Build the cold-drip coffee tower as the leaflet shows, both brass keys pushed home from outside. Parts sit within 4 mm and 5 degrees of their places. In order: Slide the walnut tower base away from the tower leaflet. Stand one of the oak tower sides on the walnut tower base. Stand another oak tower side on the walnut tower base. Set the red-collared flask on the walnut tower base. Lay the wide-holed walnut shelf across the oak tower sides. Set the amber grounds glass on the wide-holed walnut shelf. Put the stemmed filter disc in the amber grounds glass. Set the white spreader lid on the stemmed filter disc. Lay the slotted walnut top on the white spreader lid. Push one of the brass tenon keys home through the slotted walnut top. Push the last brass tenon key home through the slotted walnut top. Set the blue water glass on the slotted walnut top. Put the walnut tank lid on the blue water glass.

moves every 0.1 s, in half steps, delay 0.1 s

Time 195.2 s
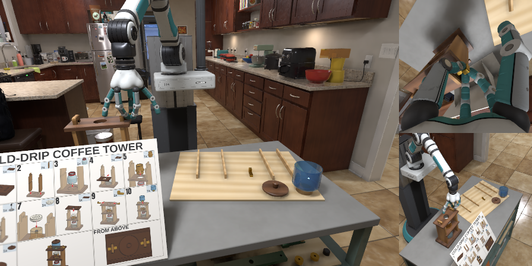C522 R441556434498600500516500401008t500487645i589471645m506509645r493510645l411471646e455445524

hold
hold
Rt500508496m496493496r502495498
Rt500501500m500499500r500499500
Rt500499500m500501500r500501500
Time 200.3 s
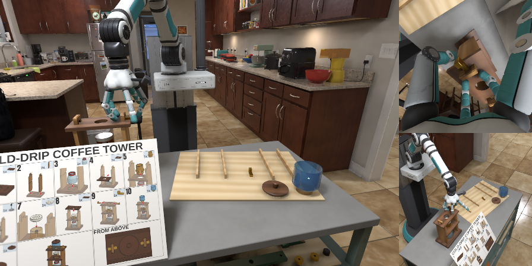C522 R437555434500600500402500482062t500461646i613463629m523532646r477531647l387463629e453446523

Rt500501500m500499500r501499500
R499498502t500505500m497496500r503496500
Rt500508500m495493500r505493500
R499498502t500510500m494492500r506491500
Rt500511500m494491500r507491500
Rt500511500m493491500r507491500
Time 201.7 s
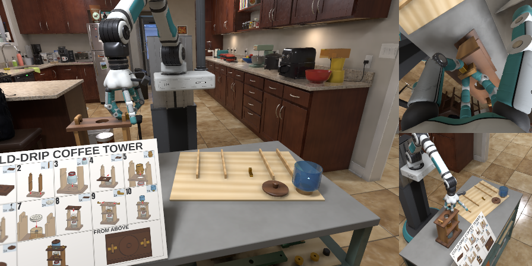C522 R437555433500600500402500482024t500480643i605466635m511517644r489517644l394466635e453446523

Ri493502504l505502504
Ri493502504l503501502
R499498502i493502504
R497498501
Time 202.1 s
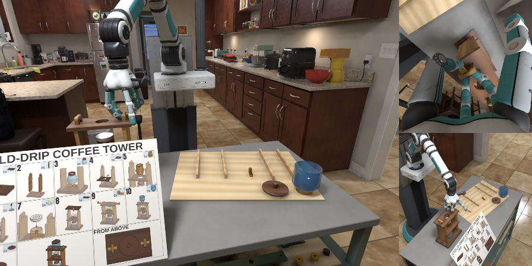C522 R437555433500600500402500482024t500480643i597469641m511517644r489517644l400468640e453446523

Ri494502503
hold
R499496502
hold
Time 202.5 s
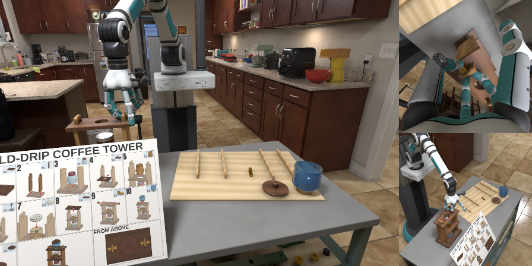C522 R437555433500600500402500482024t500480643i590471644m511517644r489517644l403469642e453447523

Rr508486491
hold
R498498503
hold
hold
Rm494487492r508485491
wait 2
Rt500509496m497493497r504492496l498499499
R499496502t500501500m500500501r500500501l499500500
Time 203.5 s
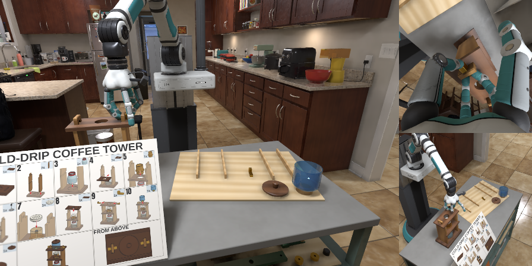C522 R436555433500600500402500482024t500480643i590471645m511517644r489517644l403469642e453446523

Rt500499500m500501500r500501500
Rm500500499r499501499l501500501
Rt500500499m501500499r499500499
R501498503t500499499i502499499m502501500r498501500l498499499
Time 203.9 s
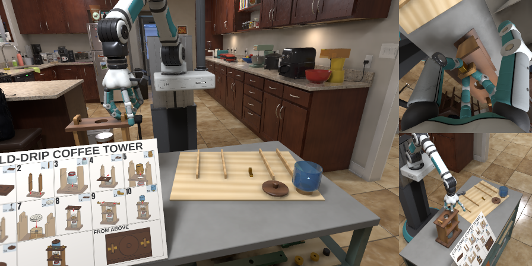C522 R436555433500600500402500482028t500478644i590471645m512518644r488518644l404469643e453446523

Rm502502500r498502500
Rt500499500
Rr499501500
Rt500498501i509497495m502501501r498502501l493498495
R499496502t500496502i515495491m502502502r498502502l488496491
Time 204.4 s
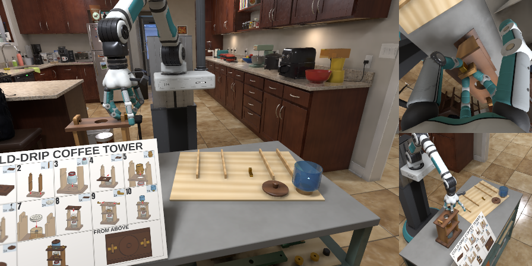C522 R436555433500600500402500482032t500477644i592470644m514520644r486520644l403469642e453446523

R499494502t500496502i515495490m503503502r498503502l491497493
R499490502t500496502i511496492r498502501
R501484503i508498494l495498495
R501476503i505499496l493498494
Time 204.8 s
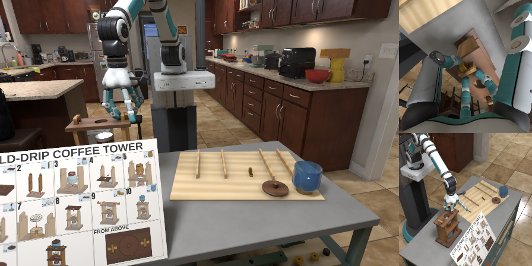C522 R436554433500600500402500482040t500472646i609464632m516523646r484523646l394466635e453446523

R499472502
R499474502i501499499
R499478502
R499484502
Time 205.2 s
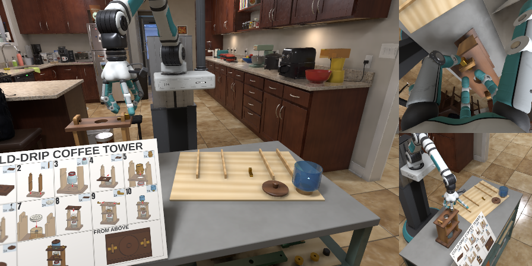C522 R436549433500600500402500482041t500471647i612464630m517523646r483523646l387464629e453445525

hold
hold
R501498503
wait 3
R511484502493502500500
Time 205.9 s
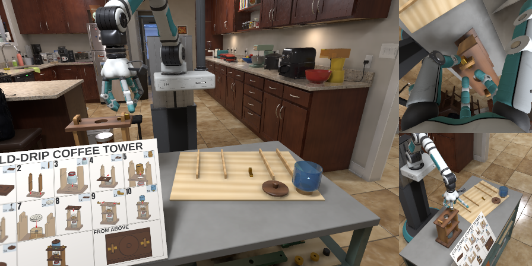C522 R436547433500600500402500482041t500471647i612463630m517523646r483523646l387464629e453444526

R529470503482502502500
R559468506466504504500
R586476505456504501500
R603488504452504499500
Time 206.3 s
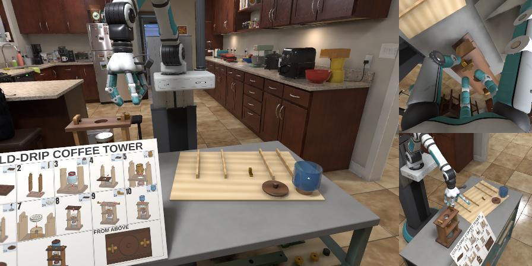C522 R443543433498599487401496484041t500471647i612463630m517523646r483523646l387464629e457439533

R607500502456502494500
R609514503463502490500
R606520504472502488500
R603528504483500486500
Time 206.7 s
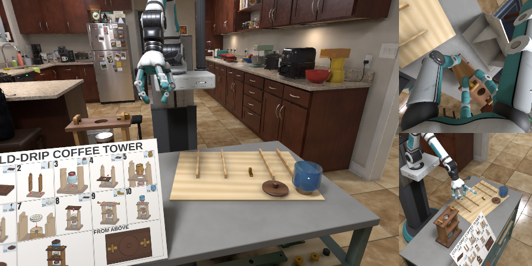C522 R465543433501590457401495488041t500471647i612463629m517523646r483523646l387464629e464432546

R603534504493500486500
R602540506499500487500
R601544508501500488500
R595550509502500487500
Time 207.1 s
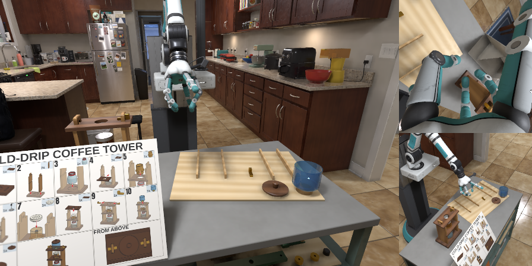C522 R488550433508586450401503489041t500471647i612463629m517523646r483523646l387464629e469433544

R594552510502500487500
R590556513502500489500
R589560514502500489500
R585564516505500489500
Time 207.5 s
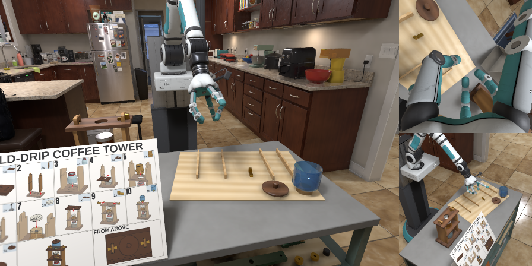C522 R509561435515586452401511490041t500471647i612463629m517523646r483523646l387464629e477438536

R581568519508500491500
R580570520515500496500
R579572522522500500500
R574574523528502505500
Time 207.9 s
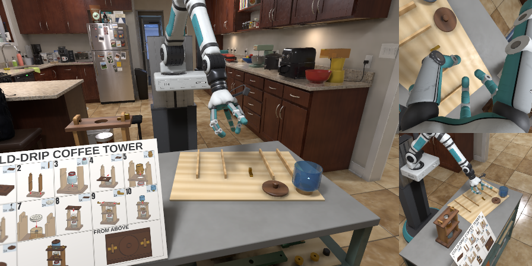C522 R527576438519588457402517491041t500471647i612463629m517523646r483523646l387464629e486446528

R570578525532504510500
R563580528539504514500
R558578529541502518500
R542564523534502518500
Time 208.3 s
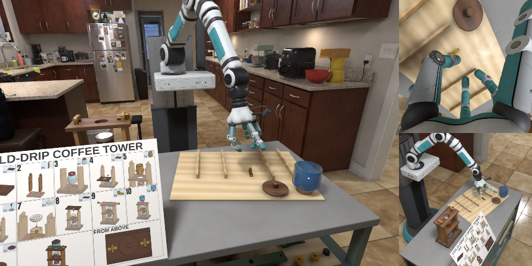C522 R542594444511597480401511497041t500471647i612463629m517523646r483523646l387464629e499460519

R525548520524502514500
R511528512514502507500
R503512507508502503500
R499502502
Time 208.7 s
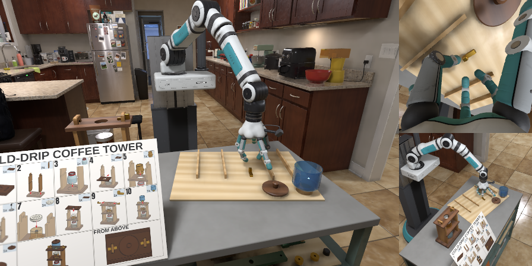C522 R549605449501600499400501500041t500471647i612463629m517523646r483523646l387464629e506474513

hold
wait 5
R497496501
hold
hold
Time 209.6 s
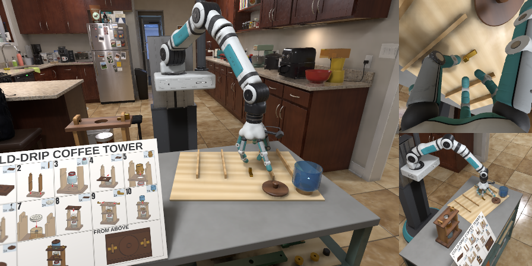C522 R549606449500600500400500500041t500471647i612463629m517523646r483523646l387464629e507475513

hold
R497516501t500503500m499498500r502498500
R497536501500502500500t500505500m498497500r503497500
R494544501t500504500r503497500
R496538499498502499500t500505497m497496498r503496498l501500500
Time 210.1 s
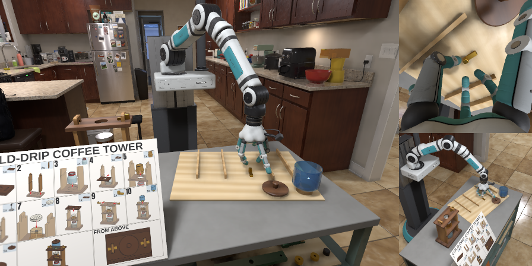C522 R549609448500600500400500501037t500474647i612463629m516522646r484522646l387464629e507478511

R497534501t500501500m500500501r500499500l500500499
R499532502t500502500m499499500r500499500l500500499
R498520503t500506498i498501502m497496498r503495498l502501502
Rt500499501i500500499m500500501r500500501l499499500
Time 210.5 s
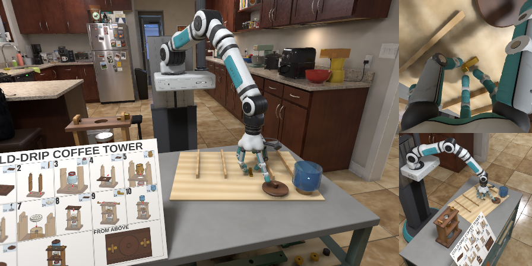C522 R548618448500600500400500502032t500477646i612463629m515520646r486520646l388464630e508483509

Ri501500499m501501501
hold
Rt500501500m499499500r500499500
Rt500505500m497496500r503496500
